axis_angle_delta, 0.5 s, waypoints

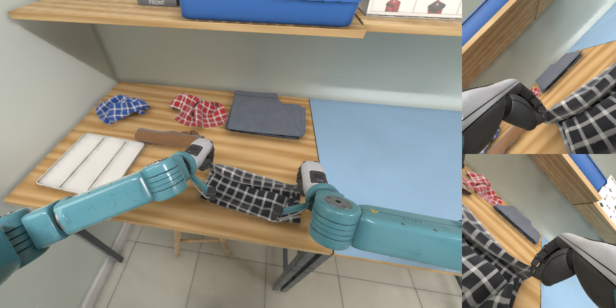R 487 -129 860, 34 -3 -94, 94 -8 34, 0, tips 16 41 122, 22 56 125, 4 55 124. L 522 135 860, 34 -4 -94, -93 11 -35, 0, tips 15 -43 123, 20 -57 125, 4 -54 124. Base. Head 9 49. Camera 156 12 1331, 65 10 -75, 15 -99 0

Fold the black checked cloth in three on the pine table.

right position: -2.2 0.0 -1.4; rotation: -0.09 -0.97 -0.21 7.6; thumb: 0.1 1.3 -0.5; index: -0.2 -1.2 -0.4; middle: 0.0 -0.3 -0.1
left position: -1.8 0.3 -1.3; rotation: -0.15 -0.99 -0.02 7.6; thumb: 0.2 -1.4 -0.6; index: 0.0 1.1 -0.4; middle: 0.0 0.3 -0.2
base: 0.0 0.0 0.0
